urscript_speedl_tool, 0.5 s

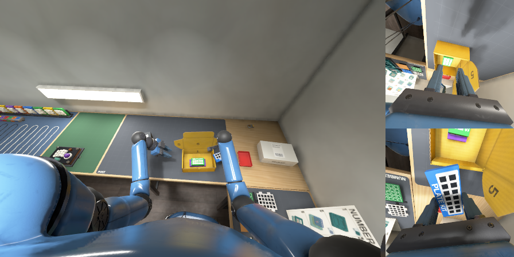R 211 768 397, 21 97 7, -35 1 94, 57. L -152 747 394, 61 79 3, -6 2 100, 34. Base. Camera 925, 0 78 62, 100 0 0

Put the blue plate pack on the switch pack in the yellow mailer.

speedl(in_tool([0.213, 0.083, 0.013, 0.09, 0.00, 0.41]), a=5) # right
rq_move(107) # right
speedl(in_tool([0.000, 0.000, 0.000, 0.00, 0.00, 0.00]), a=5) # left
rq_move(163) # left
set_base([0.000, 0.000, 0.000])
